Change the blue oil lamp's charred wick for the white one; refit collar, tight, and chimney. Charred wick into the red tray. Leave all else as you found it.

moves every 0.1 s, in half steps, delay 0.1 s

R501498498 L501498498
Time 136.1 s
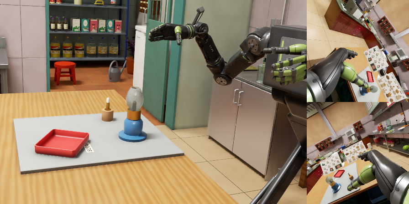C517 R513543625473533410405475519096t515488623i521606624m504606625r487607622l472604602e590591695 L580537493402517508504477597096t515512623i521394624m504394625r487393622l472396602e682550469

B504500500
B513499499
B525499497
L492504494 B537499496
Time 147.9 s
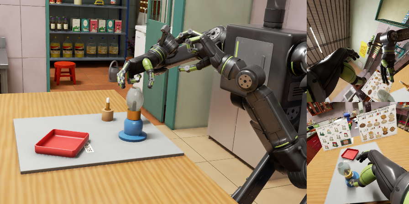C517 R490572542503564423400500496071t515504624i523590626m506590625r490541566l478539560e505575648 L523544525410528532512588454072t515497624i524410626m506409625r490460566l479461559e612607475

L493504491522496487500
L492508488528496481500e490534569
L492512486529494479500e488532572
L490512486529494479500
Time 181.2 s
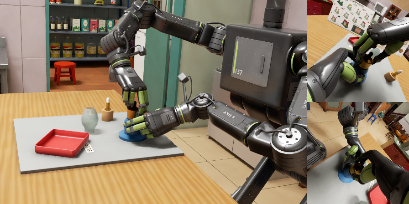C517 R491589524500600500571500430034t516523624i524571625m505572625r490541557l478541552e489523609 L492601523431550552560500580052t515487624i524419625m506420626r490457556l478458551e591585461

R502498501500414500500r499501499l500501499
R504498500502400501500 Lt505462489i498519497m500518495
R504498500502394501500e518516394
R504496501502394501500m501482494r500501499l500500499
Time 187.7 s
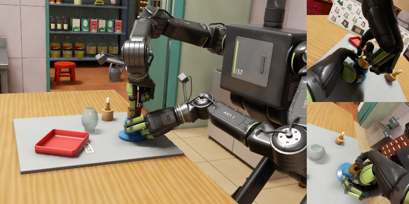C517 R491588524500600500543500591047t515516624i524577625m507577625r490541566l479539560e499527570 L492601523431550553561500580052t515487624i524419625m506420625r490457556l478458551e591585461

R499498502500602500500
R501498503500602500500
R501498503500602500500
R501498503500602500500
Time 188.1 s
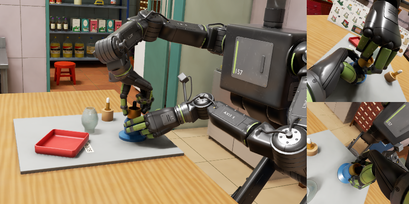C517 R491588524500600500590500543047t515516624i524577625m507577625r490541566l479539560e493528580 L492601523431550553561500580052t515487624i524419625m506420625r490457556l478458551e591585461

R501498503500602500500
R501498503499602502500
R502498501499602502500
R502498501497602501500 Lt504462489m499517495
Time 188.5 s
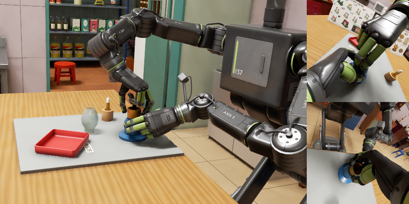C517 R491588524500600501594500467047t515516624i524577625m507577625r490541566l479539560e489526600 L492601523431550553560500580052t515487624i524419625m506420625r490457556l478458551e591585461

R502498501497594501500
R504498501498558499500
hold
R503498499499502502500
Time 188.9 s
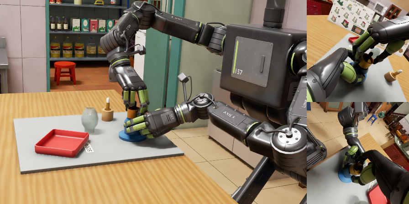C517 R491588524501600500563499422047t515516624i524577625m507577625r490541566l479539560e489522611 L492601523431550552560500580052t515487624i524419625m506420625r490457556l478458551e591585461

R502498501
hold
hold
hold
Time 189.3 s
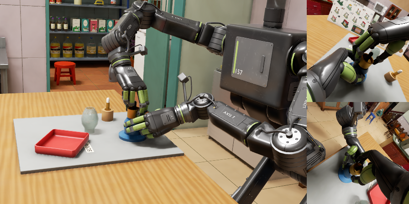C517 R491588524500600499563499422047t515516624i524577625m507577625r490541566l479539560e489522612 L492601523431550552561500580052t515487624i524419625m506420625r490457556l478458551e591585461

Rt500505500i500495500m500495500
hold
Rt500505500i500495500m500495500
Rt500504500i500499500m500500499
Rt500506499i500496499m500496499
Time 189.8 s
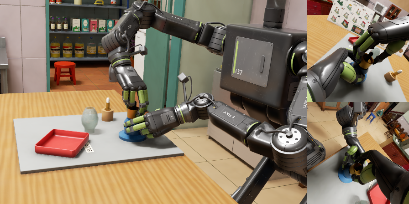C517 R491588524500600499563499422038t515521624i524573625m507574625r490541566l479539560e489522612 L492601523431550553561500580052t515487624i524419625m506420625r490457556l478458551e591585461

R502498501t501520495i499489498m499489497r500500498l501501498
Rt503531490i498484496m499483495r500500497
Rt502524493i498487497m499487496l501500497
Rt502525493i498486497m500486496r500500497l500500497
Rr500500497
Rt501525493r500500497l500500498
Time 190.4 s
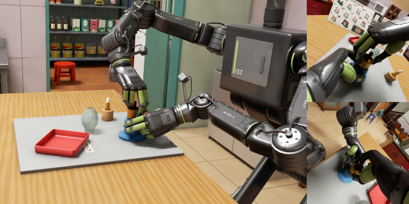C517 R491588524500600499563499422035t516522624i524572625m506573625r490541562l479539556e489522612 L492601523431550552560500580052t515487624i524419625m506420625r490457556l478458551e591585461

Rr500500497l501501498
hold
Rr500501497l500501498
R502498501500488500500
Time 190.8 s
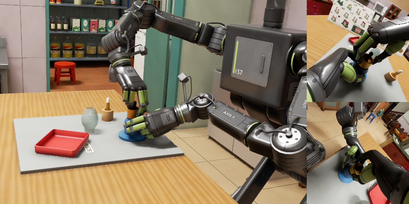C517 R491588524500600499563499422035t516522624i524572625m506573625r490541558l479541553e489522612 L492601523431550552560500580052t515487624i524419625m506420625r490457556l478458551e591585461

R502498501500466500500
R503498499502438501500t501529491i499485496m500484495r499501499l500501499
R503498499502412501500t501530490i498484496
R503498499500398500500t501532489i498483495m500483494r500501499l500501499e509520401
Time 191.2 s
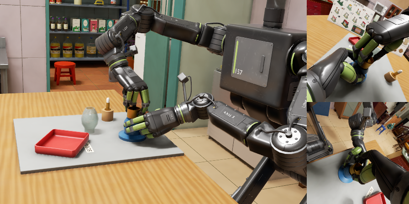C517 R491588524500600500590500457035t516522624i524571625m506572625r490542557l478542552e488527601 L492601523431550552560500580052t515487624i524419625m506420625r490457556l478458551e591585461

R504498500500394500500t502536487i498482495m499481493r500501499
R504496500502392501500
R504496500502392501500
R506496500500394500500m500482493
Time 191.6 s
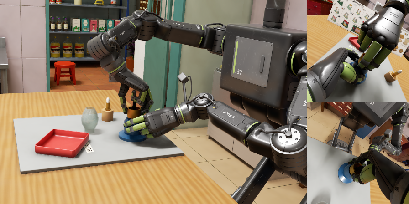C517 R491588524500600500594500535034t516522624i524571625m505572625r490543556l478542551e493529580 L492601523431550552560500580052t515487624i524419625m506421625r490457556l478458551e591585461

R506496502499394502500
R504496501501392503500
R504496501502392501500e527472463
R504496501502392501500e525452477
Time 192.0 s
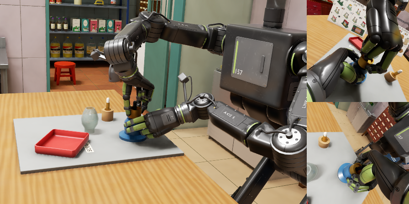C517 R491588524501600499539500592034t516522625i524570625m506571625r490543556l478542551e499526570 L492601523431550552560500580052t515487624i524419625m506421625r490457556l478458551e591585461

R504496501499392502500
R503496503499392502500t500536486m500483494
R501496503500394500500
R501496503500394500500
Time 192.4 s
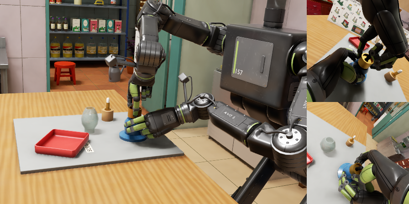C517 R491588524501600500461500592034t516522624i525570625m506572625r490543556l478542551e500518572 L492601523431550553561500580052t515487624i524419625m506421625r490457556l478458551e591585461

R501496503500392500500
R501496503499392502500
R501496503499392502500
R500496504498392499500
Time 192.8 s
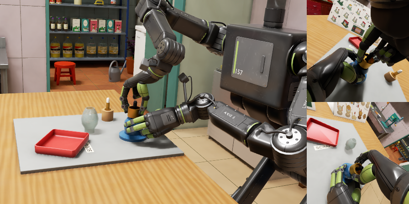C517 R491588523500600500403500525034t516522624i525570625m506572625r490543556l478542551e497512583 L492601523431550552560500580052t515487624i524419625m506421625r490457556l478458551e591585461

R500496504498392499500
R503496503498392499500
R503498503498392499500
R503498503498394499500
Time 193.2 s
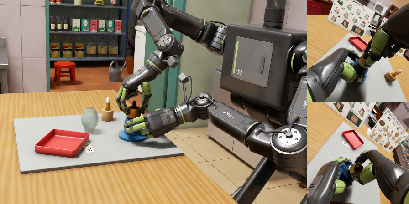C517 R491588524501600501415501447034t516522624i525570625m506572625r490543556l478542551e492513604 L492601523431550552560500580052t515487624i524419625m506421625r490457556l478458551e591585461

R503496503498400499500
R503498503498408499500e498512568
R503498503498422499500
R503496503498432499500
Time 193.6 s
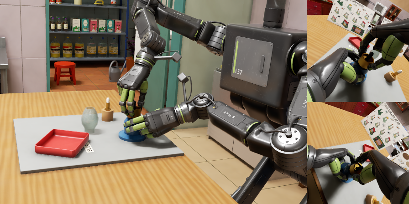C517 R491588524500600501458501409034t516523624i525571625m506572626r490543556l478542551e491515618 L492601523431550552560500580052t515487624i524419625m506421625r490457556l478458551e591585461

R502496501498438499500
R502496501496458499500
hold
hold
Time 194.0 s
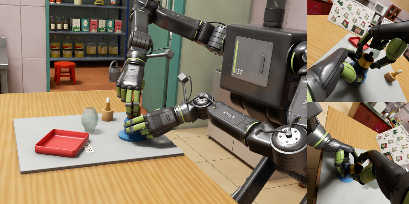C517 R491588524500600500487500401034t515523624i525571625m506572626r490543556l478542551e491518621 L492601523431550552560500580052t516487624i524419625m506421625r490457556l478458551e591585461

hold
hold
R504492500
R504486500
R504484500
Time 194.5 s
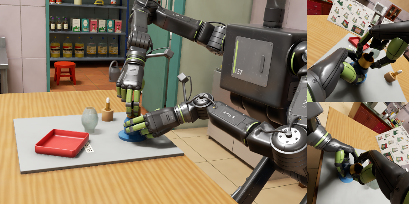C517 R491587524500600500487500401034t515523624i525571625m506573626r490543556l478542551e491518621 L492601523431550552560500580052t516487624i524419625m506421625r490457556l478458551e591585461

R504484500
R507482498
R505480498
R504480500i497482494m500480492
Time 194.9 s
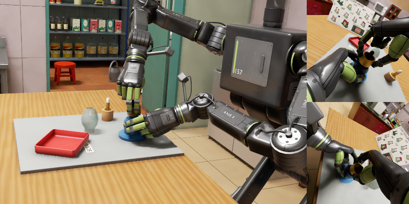C517 R491585524501600500487500401034t513523624i525571625m506573626r490543556l478542551e491517621 L492601523431550553560500580052t517487624i524419625m506421625r490457556l478458551e591585461

R503480499
R503478499
R504482501
R504492501t506535487i497483495
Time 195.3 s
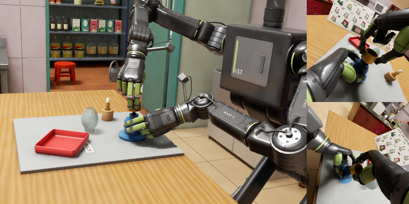C517 R491582524500600499487499401034t511522624i525570625m507573626r490543556l478542551e492516622 L492601523431550553561500580052t515487624i524419625m506421625r490457556l478458551e591585461

hold
hold
R503482499t507536487m499481493
R502464501
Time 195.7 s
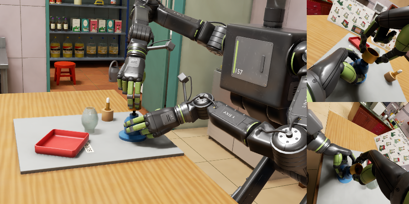C517 R491580524501600500487500401034t513522624i524570625m507572626r490543556l478542551e492516622 L492601523431550553561500580052t515487624i524419625m506421625r490457556l478458551e591585461

R504454501501500503500e509478503
R505458504501504503500e511474504
R508478514500520500500
R511496528500536500500
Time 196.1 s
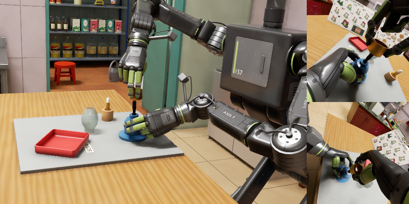C517 R492573525500600500481500402034t514522624i524570625m507572626r490543556l478542551e494511624 L492601523431550552561500580052t515487624i524419625m506421625r490457556l478458551e591585461

R515504540500550500500
R519502547500560500500
R521502553500568500500t507536487
R521504553500572500500
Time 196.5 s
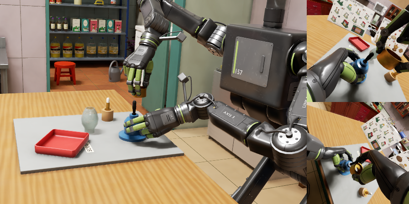C517 R495574536500600500441500419034t514522624i524570625m507572626r490543556l478542551e497506629 L492601523431550552561500580052t515487624i524419625m506421625r490457556l478458551e591585461

R520506550502570501500e509474486
R519510547502564501500e508474477
R515528535502552501500e499488468
R511552523502540501500e487506455
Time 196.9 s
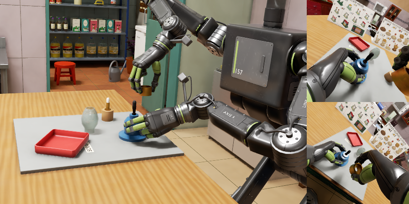C517 R499578546499600500411499455034t517522624i524570625m506571625r490543556l478542551e499502625 L492601523431550552561500580052t515487624i524419625m506420625r490457556l478458551e591585461

R507568511501528498500e481520448
R503574503500520500500t502537486e474536450
R504574501502516501500e467560456
R504570501500514500500e471564464
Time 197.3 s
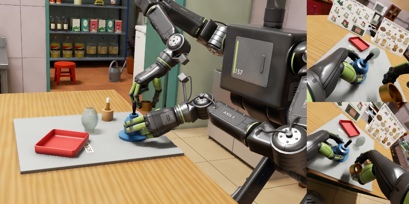C517 R499594547500600501404500471034t516522624i524570625m506572625r490543556l478542551e493510615 L492601523431550552561500580052t515487624i524419625m506421625r490457556l478458551e591585461

R502556501500510500500
R502540501500506500500
R503520499500504500500
hold
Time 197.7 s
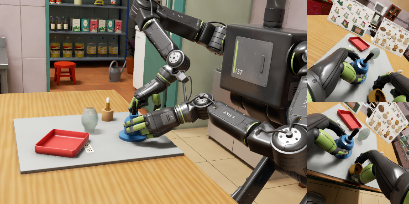C517 R499604547500600500403500477034t516522624i524570625m506572626r490543556l478542551e490518610 L492601523431550552561500580052t515487624i524419625m506421625r490457556l478458551e591585461

hold
hold
R502500501
R502504501
R502508501
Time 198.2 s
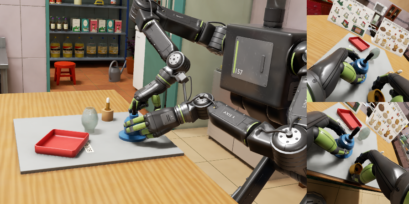C517 R499604547500600500403500477034t516522624i524570625m506572626r490543556l478542551e490518610 L492601523431550552561500580052t515487624i524419625m506421625r490457556l478458551e591585461

R502508501
R504508501
R502496501 L502498501500500500500
hold
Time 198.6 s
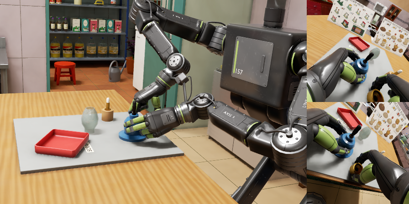C517 R499605547500600501403500477034t516522624i524570625m506571625r490543556l478542551e490519609 L492601523431550552561500580052t515487624i524419625m506421625r490457556l478458551e591585461

hold
hold
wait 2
R504498501t501519495i498491498m500491497 Lt502480497i500509499m499508499
Rt500499500i500499500m500499500 Lt500499500i500501500m500501500
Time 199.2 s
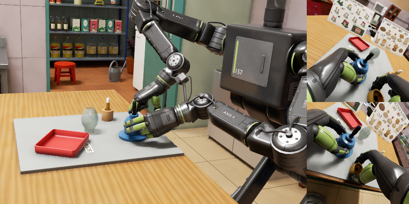C517 R499605547500600501403500477034t516522624i524570625m506572625r490543556l478542551e490519609 L492601523431550552561500580052t515487624i524419625m506420625r490457556l478458551e591585461

Rt500498500i500502500m500502500 Lt500502500i500498500m500498500
Rt500497500i500504500m500504500 Lt500504500i500496500m500496500
Rt500491500i500511500m500510500r500499502l500499501 Lt500508499i500493500m500493500r500501502l500501501
Rt500482500i499519500m500518500r500497503l501498505 Lt500505500m500494500r500503503l501502505
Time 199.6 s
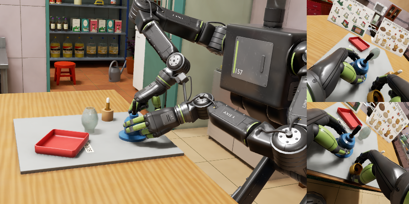C517 R499605547500600501403500477042t516518624i524574625m506575625r490543556l478542551e490519609 L492601523431550552561500580060t515491624i524415625m506417625r490457556l478458551e591585461

Rt500487500i499513500m500512500r500498506l500499503 Lt500501500i500501500m500499500r500502506l500501503
Rt500495500r500499504l501498503 Lt500498500r500501504l501502503
Rl501498503 Lt500497500l501502503
Ri500499500m500499500r500500502 Lr500500502
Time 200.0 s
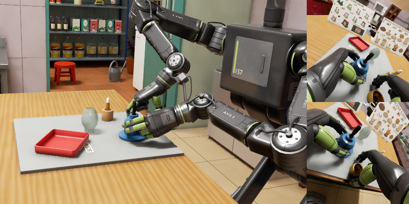C517 R499605547500600500403500477070t515504624i523589625m506589626r490540562l478539555e490519609 L492601523431550552561500580064t515493624i524414625m506414625r490460561l478461555e591585461

Rr500500502l500500502 Lr500500502l500500502
Rr500500502l500500502 Lr500500502l500500502
Rr500500502 Lr500500502
Rr500500502 Lr500500502
Rl500501501 L508492495r500500502l500499501
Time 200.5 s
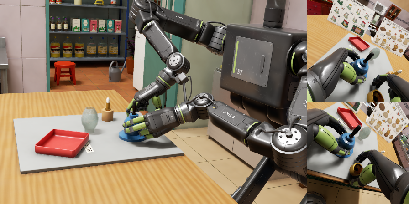C517 R499605547500600500403500477068t515505625i523588625m506588626r490540565l479538559e490519609 L492601523431550552561500580062t515492624i524415625m506414625r490460565l479462559e591585461

L519482488
R503486499 L531472480
R503464499 L538464472501500503500
R501448498494502500500 L539460470507500509500e543484469
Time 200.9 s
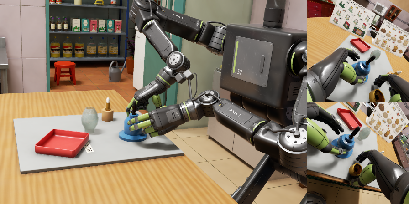C517 R499602547500600500403500477068t515505625i523588625m506588626r490540566l478539560e490517611 L498596518431549553560500580062t515492624i524415625m506414625r490460566l478461560e596583457

R495442496482506498500 L535460475513500518500
R486450491466508494500 L528464481516500521500
R478468485450510492500 L523468485517500523500
R474484484441512491500 L517474489516500521500
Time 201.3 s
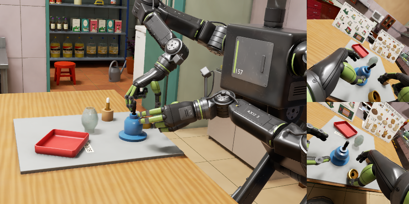C517 R496592544503597476401499483068t515505625i523588625m506588626r490540566l478539560e492517625 L504587513425532557560500580062t515492624i524415625m506414625r490460566l478461560e607584453

R475490482437514492500 L512482492513500516500
R478496483439512492500 L508486495508500512500
R482504485446510495500
R489506490463508497500
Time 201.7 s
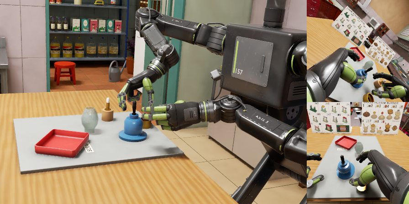C517 R491590538504575433400500493068t515505625i523588625m506588626r490540566l478539560e493532641 L505584512422522559560500580062t515492624i524415625m506414625r490460566l478461560e612586453

R496504494479504499500
R500502494489502500500e501532513
R505500491492500499500e506562517 Le500500500
R501500496492500499500e516584525
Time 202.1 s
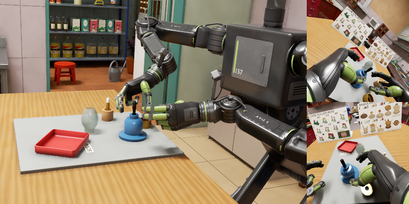C517 R491591536505568427400500494068t515505625i523588625m506588626r490540566l478539560e495542644 L505584512422522559560500580062t515492624i524415625m506414625r490460566l478461560e612586453

R496500505496502500500e518570526
Re510532514
R501498503
R503498499
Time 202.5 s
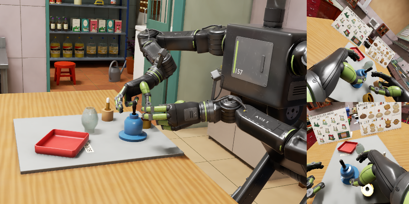C517 R490591537504567426400500495068t515505625i523588625m506588626r490540566l478539560e497551648 L505584512422522559560500580062t515492624i524415625m506414625r490460566l478461560e612586453

hold
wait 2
R504498500
hold
hold
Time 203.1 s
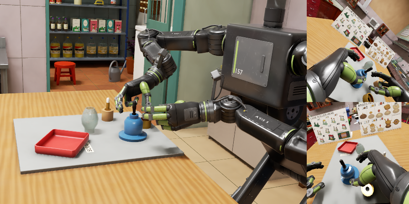C517 R490591537504567426400500495068t515505625i523588625m506588626r490540566l478539560e497551647 L505584512422522559560500580062t515492624i524415625m506414625r490460566l478461560e612586453

R503498499
Li500499500m500502500
Lt500505501i498493501m499515494
Lt500513500i495486500m499530480
Lt500517499i494483498m500534463
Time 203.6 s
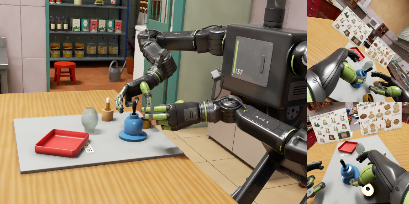C517 R490591537504567426400500495068t515505625i523588625m506588626r490540566l478539560e497551647 L505584512422522559560500580063t515498625i522407626m505432617r490460566l478461560e612586453

Lt500514498i493488497m501524462
Lm501511475
hold
Li500499500m500502493
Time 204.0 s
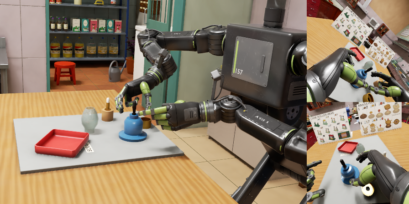C517 R490591537504567426400500495068t515505625i523588625m506588626r490540566l478539560e497551647 L505584512422522559560500580071t515511623i515395623m506456579r490460566l478461560e612586453

Lt500501500m500500495
hold
hold
hold
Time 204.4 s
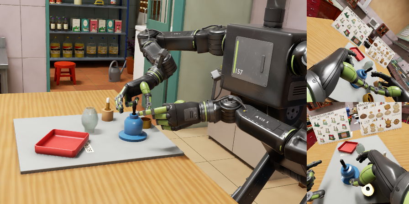C517 R490591537504567426400500495068t515505625i523588625m506588626r490540566l478539560e497551647 L505584512422522559560500580072t515512623i515394623m506456574r490460566l478461560e612586453

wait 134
R501502496500496500500 L496500505t500496501i500508502
R498504493500490500500 L490502509t500488501i500518502
R497508490500486500500 L488504510i500517501
R498510489500482500500 L487504512t500487500i500512500
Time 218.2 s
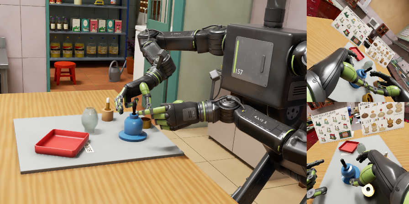C517 R490592535507567426401500490068t515505625i523588625m506588626r490540566l478539560e497551648 L504585513422522559560500580057t515504624i515408626m506456574r490460566l478461560e610587455

R497512484498478499500 L489502513t500488500i500511500
R495512483498478499500 L490502511t500487500i500513500
R497512484500480500500 L488504508t500487500i500512500
R499510485499482502500 L488502510t500489500i500512500
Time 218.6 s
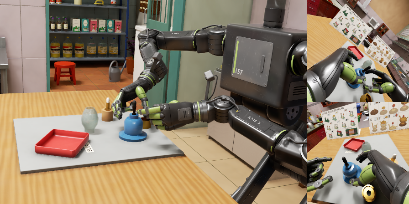C517 R489595532519567428403500474068t515505625i523588625m506588626r490540566l478539560e497550648 L500586516422522559560500580034t515489624i515423625m506456574r490460566l478461560e606589457

R502510482499486502500 L490502511t500490500i500505500
R505510481500490500500 L490502511t500491500i500505500
R507508481 L490504511t500500499i500504499
R507506481500498500500 L488504510t501495499i501511498m500500498r500500498l501500498
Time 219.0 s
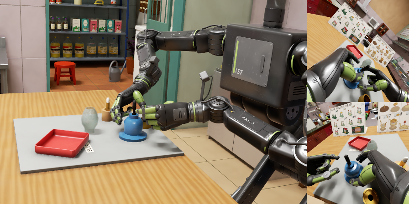C517 R489598528526567430406500465068t515505625i523588625m506588626r490540566l478539560e496551645 L497587519422522559560500580018t515477624i516431626m506456574r490460566l478461560e603591460

R508504484 L488502510t500499500i500501500m500501500r499500500l501500500
R507502486 L490502509t500493499i500505499m500500499r500500499l500500499
L490502509t500498501i499495501m500500501r500500501l500500501
L492502510t500497500i500502500
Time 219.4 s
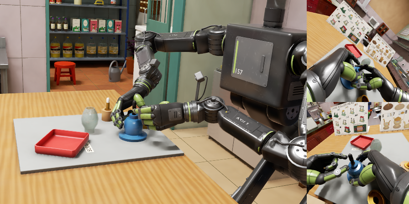C517 R490599525527567430407500464068t515505625i523588625m506588626r490540566l478539560e494553642 L494588521422522559560500580011t515473623i516437624m506457573r490460565l479461559e600592462

L493500508t500501501i499496501
L493500506
L493500506
L494500504
